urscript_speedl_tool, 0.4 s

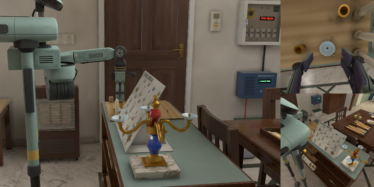R -103 423 1877, 0 100 0, 3 0 -100, 70. Base. Camera 515, 0 21 98, 100 -2 0

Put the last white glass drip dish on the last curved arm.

speedl(in_tool([-0.001, 0.000, 0.105, 0.00, 0.00, 0.00]), a=5)
rq_move(106)
set_base([0.000, 0.000, 0.000])
